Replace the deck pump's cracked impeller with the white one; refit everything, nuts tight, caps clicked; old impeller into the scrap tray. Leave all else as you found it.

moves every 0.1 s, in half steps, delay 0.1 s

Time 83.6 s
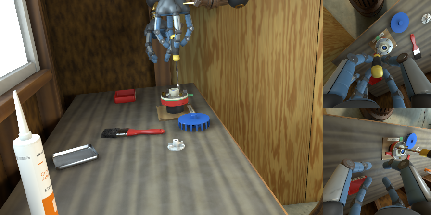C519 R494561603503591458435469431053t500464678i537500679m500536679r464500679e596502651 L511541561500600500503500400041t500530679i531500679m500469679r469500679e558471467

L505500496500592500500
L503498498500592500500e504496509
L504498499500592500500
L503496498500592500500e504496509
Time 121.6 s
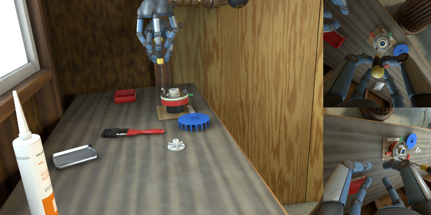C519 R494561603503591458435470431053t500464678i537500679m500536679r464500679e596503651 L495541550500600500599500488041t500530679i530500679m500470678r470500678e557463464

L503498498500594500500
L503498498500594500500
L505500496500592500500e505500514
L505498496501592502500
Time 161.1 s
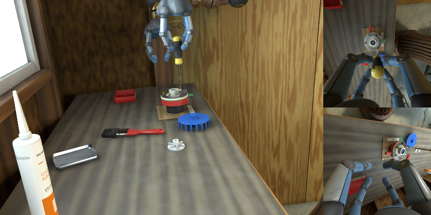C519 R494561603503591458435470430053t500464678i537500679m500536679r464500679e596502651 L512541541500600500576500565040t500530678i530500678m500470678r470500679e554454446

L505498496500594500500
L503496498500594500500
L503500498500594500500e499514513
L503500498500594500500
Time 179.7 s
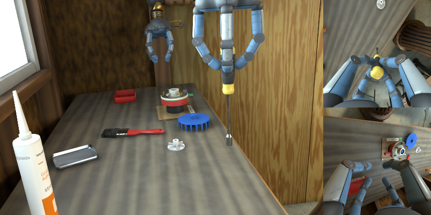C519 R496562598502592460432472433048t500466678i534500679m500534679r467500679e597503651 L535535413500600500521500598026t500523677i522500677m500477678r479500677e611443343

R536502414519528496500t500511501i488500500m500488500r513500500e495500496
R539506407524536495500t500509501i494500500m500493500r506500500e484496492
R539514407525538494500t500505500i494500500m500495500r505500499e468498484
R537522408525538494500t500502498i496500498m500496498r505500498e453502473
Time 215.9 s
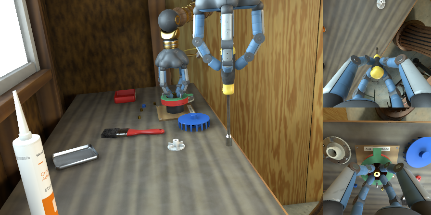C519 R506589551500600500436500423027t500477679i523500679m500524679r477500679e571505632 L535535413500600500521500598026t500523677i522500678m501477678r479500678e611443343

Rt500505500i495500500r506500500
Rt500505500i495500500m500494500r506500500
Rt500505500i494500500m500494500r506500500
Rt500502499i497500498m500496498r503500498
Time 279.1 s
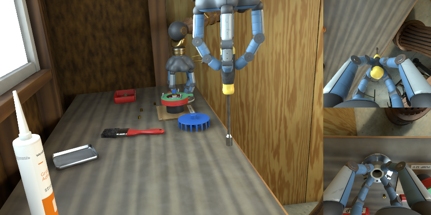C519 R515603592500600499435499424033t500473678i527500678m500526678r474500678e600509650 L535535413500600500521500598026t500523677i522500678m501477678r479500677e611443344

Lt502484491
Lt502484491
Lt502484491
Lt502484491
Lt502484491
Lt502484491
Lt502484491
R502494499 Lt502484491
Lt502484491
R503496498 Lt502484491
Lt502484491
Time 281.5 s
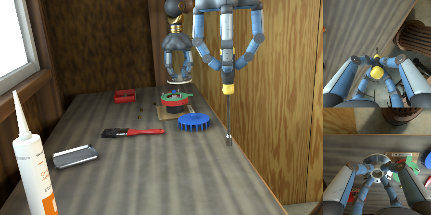C519 R512575579500600500435499424033t500473678i527500678m500526678r474500678e589498649 L535535413500600500521500598026t500523677i522500678m500477678r479500677e611443344

R489468434 Lt502484491
R488476429e442494461 Lt502484491
R487486428i482499490m500483491r518499490e442494458 Lt502484491m501523486
R485498429 Lt502484491
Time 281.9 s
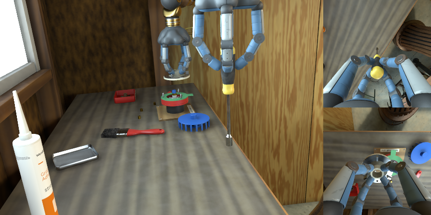C519 R509569564500600500435500424033t500473678i527500678m500526678r474500678e577496642 L535535413500600500521500598026t500523677i522500678m500477678r479500677e611443344

R488512437 Lt502484491
R492528452 Lt502484491
R496534468 Lt502484491
R499530486 Lt502484491
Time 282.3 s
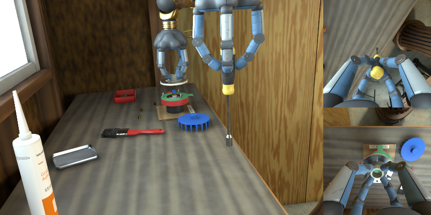C519 R506572552500600500435500424033t500473678i527500678m500526678r474500678e571499635 L534535412500600500521500598026t500523677i522500678m500477678r479500677e611443343

R502520496 Lt502484491
Lt502484491
Lt502484491i483498491
R503498500 Lt502484491
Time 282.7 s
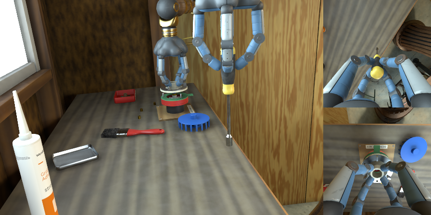C519 R506578550500600499435499424033t500473678i527500678m500526678r474500678e571502633 L535535413500600500521500598026t500523677i522500678m500477678r479500677e611443343

Lt502484491
Lt502484491
Lt502484491
Lt502484491
R501498502 Lt502484491
Lt502484491
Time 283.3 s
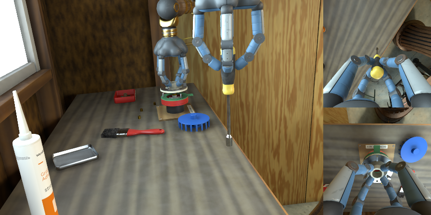C519 R506578550500600499435499424033t500473678i527500678m500526678r474500678e571502633 L535535413500600500521500598026t500523677i522500678m500477678r479500677e611443343

Lt502484491
Lt502484491
Lt502484491
R503500500 Lt502484491
R503506500 Lt502484491
R503508500 Lt502484491
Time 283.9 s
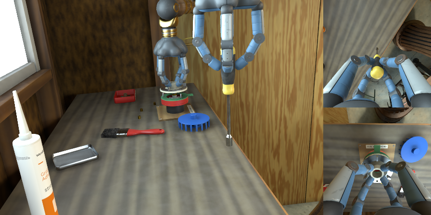C519 R506578551500600499435499424033t500473678i527500678m500526678r474500678e571503633 L535535413500600500521500598026t500523677i522500678m500477678r479500677e611443343

R503508500 Lt502484491
R503504500t500513493i482498491m500484492r518499491 Lt502484491
R502502499 Lt502484491
R503498498 Lt502484491
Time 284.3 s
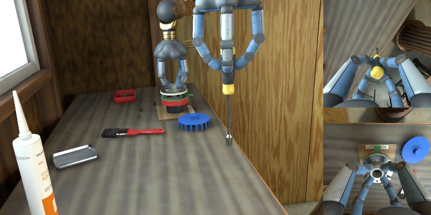C519 R506580551500600499435499424033t500473678i527500678m500526678r474500678e571504633 L535535413500600500521500598026t500523677i522500678m500477678r479500677e611443343

R506498498e492494496 Lt502484491
Lt502484491
R504496502 Lt502484491
R502496503 Lt502484491
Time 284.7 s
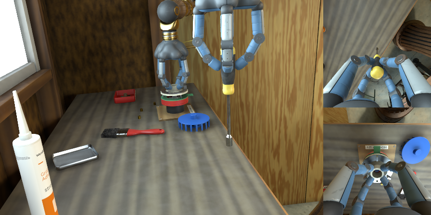C519 R506581550500600499435499424033t500473678i527500678m500526678r474500678e571503633 L535535413500600500521500598026t500523677i522500678m500477678r479500677e611443343

R500500503 Lt502484491
R500504500 Lt502484491
R502506499 Lt502484491
R503506498 Lt502484491
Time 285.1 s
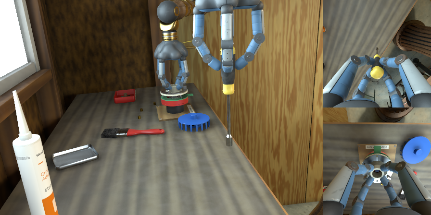C519 R506582551500600499435499424033t500473678i527500678m500526678r474500678e571503633 L535535413500600500521500598026t500523677i522500678m500477678r479500677e611443343

R504506499 Lt502484491
Lt502484491
Lt502484491
Lt502484491
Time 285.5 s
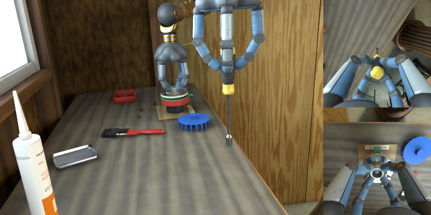C519 R506583551500600499435499424033t500473678i527500678m500526678r474500678e572504633 L535535413500600500521500598026t500523677i522500678m500477678r479500677e611443343

Lt502484491
R503500500 Lt502484491
R503508500 Lt502484491
R502512499t500509495i488499494m500490495r512499494 Lt501484491
R502508499t500502499i497500499m500497499r503500499 Lt501484491
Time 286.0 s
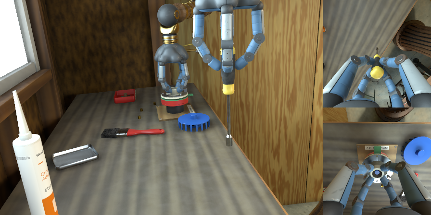C519 R506585551500600499435499424033t500473678i527500678m500526678r474500678e572505632 L535535413500600500521500598026t500523677i522500678m500477678r479500677e611443343

R503500500t500499500i501500500m500501500r499500500 Lt501484491m502523486
Rt500499500i501500500m500501500r499500500 Lt501484491
Rt500498500i502500500m500502500r498500500 Lt501484491
Rt500498500 Lt501484491
Ri502500500m500502500r498500500 Lt502484491
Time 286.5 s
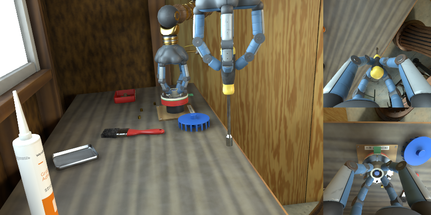C519 R506585551500600499435499424040t500470678i530500678m500529678r471500678e572505632 L535535413500600500521500598026t500523677i522500678m501477678r479500677e611443343

Ri501500500 Lt502484491
Rt500499500m500502500r497500500 Lt502484491
Rr498500500 Lt502484491
Lt502484491
Lt502484491
Lt502484491
R503492500r499499500 Lt502484491
R503476500 Lt502484491
R497460502t500503501i497500501m500498501r502500501 Lt502484491m501523486
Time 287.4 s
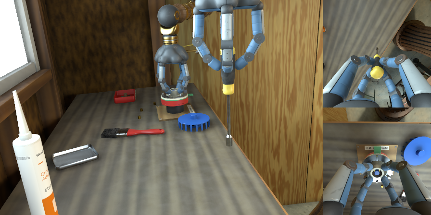C519 R506583551500600499435499424042t500469678i531500678m500531678r469500678e572504633 L535535413500600500521500598026t500523677i522500678m501477678r479500677e611443343

R482450506500508500500t500508501i492500501m500492501r509500501 Lt502484491
R461454514500516500500t500502499i497500499m500497499r503500499e475474489 Lt502484491
R432472525500526500500t500502500i498500500m500499500r502500500e467478479 Lt502484491
R411494531500532500500t500504500i496500500m500496500r504500500e464490467 Lt502484491
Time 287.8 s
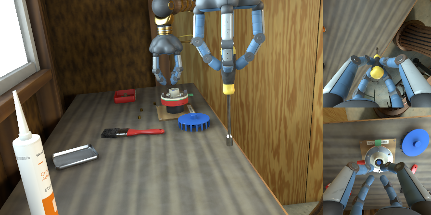C519 R497574554500600500427499432034t500473678i526500678m500526678r474500678e568499631 L535535413500600500521500598026t500523677i522500678m501477678r479500677e611443343

R406516531500536500500t500504499i494500498m500494498r506500498e465504459 Lt502484491
R411534531501538502500t500501500i499500500m500499500r501500500e467510455 Lt502484491
R420552529501536502500t500501500i499500500m500501500r501500500e469518451 Lt502484491
R433564524500532503500t500505498i493500497m500494497r507500497e473524450 Lt502484491
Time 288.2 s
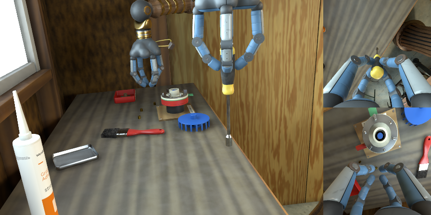C519 R477582561501600500411501454028t500476679i523500678m500524678r477500678e561501623 L534535413500600500521500598026t500523677i522500678m501477678r479500677e611443343

R459564515501524504500t500502500i499500500m500498500r502500500 Lt502484491
R481550509502514503500t500503499i496500498m500496499r504500498 Lt502484491
R495528504t500498501i504500502m500504502r496500502 Lt502484491
R501506502500502503500t500501500i500500501m500501500r500500501 Lt502484491
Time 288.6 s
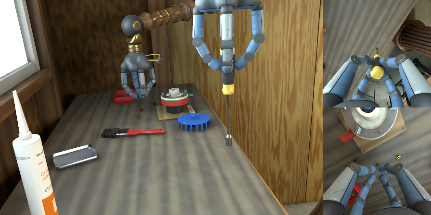C519 R470592563501600500406501465021t500480678i519500677m500520677r481500677e559505617 L535535413500600500521500598026t500523677i522500678m501477678r479500677e611443343

Rt500505498i493500497m500493497r507500497 Lt502484491
Rt500499501i501500501m500502501r499500501 Lt502484491
Rm500501502 Lt502484491
R502500499 Lt502484491
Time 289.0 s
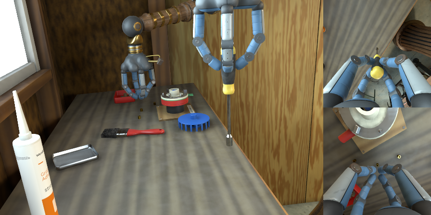C519 R470592563500600500406500466022t500480678i519500678m500521678r480500678e559506617 L535535413500600500521500598026t500523677i522500678m501477678r479500677e611443343

Lt502484491
Lt502484491
Lt502484491
Lt502484491
R503502500 Lt502484491
R503518500 Lt502484491
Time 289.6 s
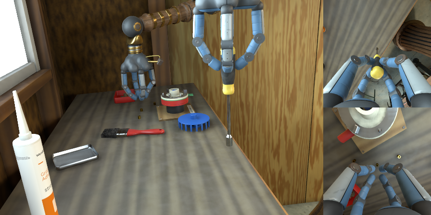C519 R470593563500600500406499466024t500478679i521500679m500522679r478500679e559506617 L535535413500600500521500598026t500523677i522500678m501477678r479500677e611443343

R502534499 Lt502484491
R502542499 Lt502484491
R501544502 Lt502484491
R503540500e493512480 Lt502484491
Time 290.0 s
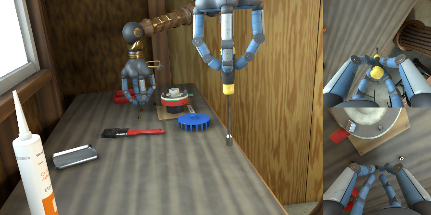C519 R470601563500600499406500466024t500478679i521500679m500522679r478500679e560510614 L535535413500600500521500598026t500523677i522500678m501477678r479500677e611443343

R503530500 Lt502484491
R503512500 Lt502484491
Lt502484491
Rt500504500i496500500m500496500r504500500 Lt502484491
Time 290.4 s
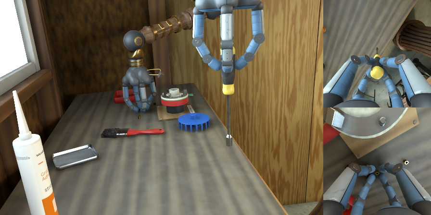C519 R470606563500600500406500466023t500478679i521500679m500522679r478500679e560511613 L535535413500600500521500598026t500523677i522500678m501477678r479500677e611443343

Rt500505500i495500500m500495500r505500500 Lt502484491
Rt500505500i495500500m500495500r505500500 Lt502484491
Rt500505500i494500500m500494500r506500500 Lt502484491
Rt500505500i494500500m500494500r506500500 Lt502484491
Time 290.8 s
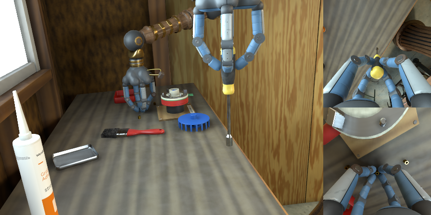C519 R470606563500600500406500466014t500484679i517500679m500517679r483500679e560511613 L535535413500600500521500598026t500523677i522500678m501477678r479500677e611443343

Rt500505500i494500500m500494500r506500500 Lt502484491
R503500500t500501499i498500499m500498499 Lt502484491
Rt500504497i494500496m500494496r506500496 Lt502484491
Rt500507495i490500493m500489493r510500493 Lt502484491
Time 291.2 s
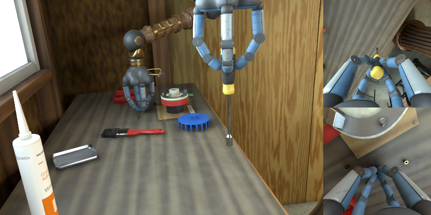C519 R470606563499600500406499466008t500486680i514500680m500514680r487500680e560511613 L535535412500600500521500598026t500523677i522500678m501477678r479500677e611443343

Rt500507496r509500494 Lt502484491
Rm500490495 Lt502484491
Rt500506497i491500495 Lt502484491
Lt502484491
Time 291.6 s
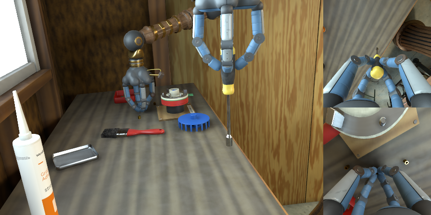C519 R470606563500600500406499466006t500487679i513500679m500513679r487500679e560511613 L535535413500600500521500598026t500523677i522500678m501477678r479500677e611443343

Lt502484491
Lt502484491
R503496500 Lt502484491
R503484500 Lt502484491
R503470500 Lt502484491
R507454500 Lt502484491
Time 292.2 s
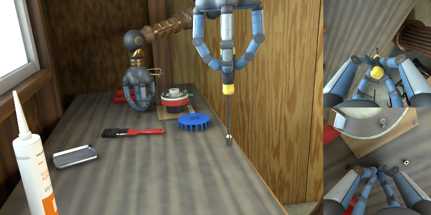C519 R470605563500600500406500466006t500487679i513500679m500513679r487500679e560511614 L535535413500600500521500598026t500523677i522500678m501477678r479500677e611443343

R516440498 Lt502484491
R529428499e502472526 Lt502484491
R543424498 Lt502484491
R558428497 Lt502484491
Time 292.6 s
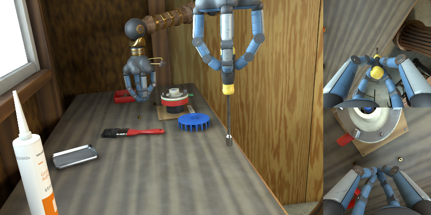C519 R474590563499600500406499466006t500487679i513500679m500513679r487500679e563505622 L535535413500600500521500598026t500523677i522500678m501477678r479500677e611443343

R572436497 Lt502484491
R582446497e530488540 Lt502484491
R588456495e533492538 Lt502484491
R594470496e538504534 Lt502484491
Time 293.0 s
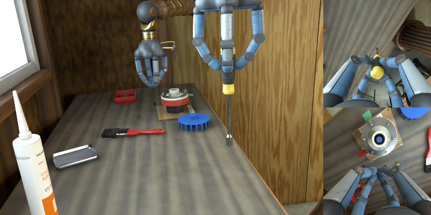C519 R490577562498600500406498466006t500487679i513500679m500513679r487500679e571503633 L535535413500600500521500598026t500523677i522500678m501477678r479500677e611443343

R594488496e540512530 Lt502484491
R582512494i491499496m499490495e535520521 Lt502484491
R565530494e529526509 Lt502484491
R538536497e514520499 Lt502484491
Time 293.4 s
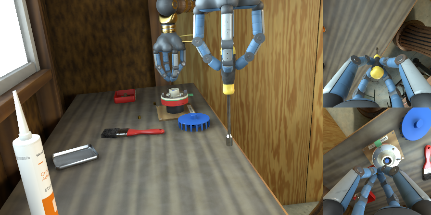C519 R508577561499600500406498466006t500487679i513500679m500513679r487500679e581507639 L535535413500600500521500598026t500523677i522500678m501477678r479500677e611443343

R514530499e502514493 Lt502484491
Lt502484491
R502502499 Lt502484491
Lt502484491i483497491
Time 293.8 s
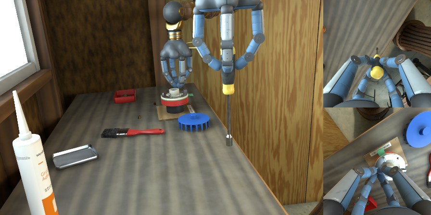C519 R511582561500600500406499466006t500487679i513500679m500513679r487499679e582509639 L534535413500600500521500598026t500523677i522500678m501477678r479500677e611443344

Lt502484491
R503500500 Lt502484491
R503504500 Lt502484491
R503506500 Lt502484491
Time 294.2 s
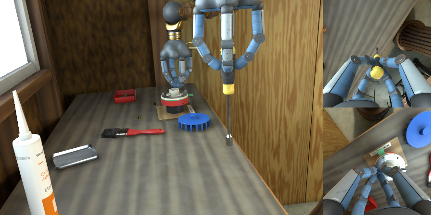C519 R511583561500600500406500466006t500487679i513500679m500513679r487499679e582509639 L535535413500600500521500598026t500523677i522500678m501477678r479500677e611443343

R500506500 Lt502484491
Lt502484491
R503500498 Lt502484491
Lt502484491
